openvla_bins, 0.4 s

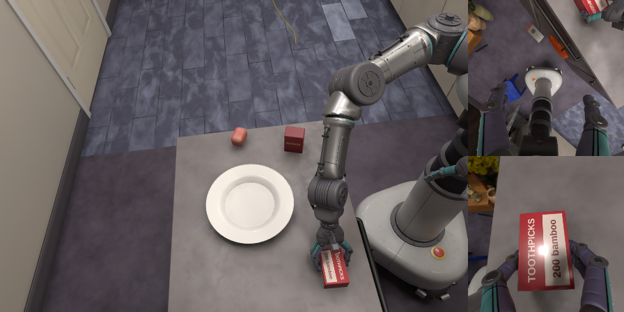R 211 234 742, 14 93 33, -99 13 6, 47, tips 0 -30 96, 8 28 97, -8 28 97. L 389 64 594, 11 57 81, -74 -50 45, 83, tips 0 50 96, 8 -49 97, -8 -49 97. Camera 1524, -11 -57 -81

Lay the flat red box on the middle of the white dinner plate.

127 126 126 128 128 128 93 128 134 127 128 125 127 128 125 127 128 128 128 128 128 128 255 128 128 128 128 128 128 128 128 128
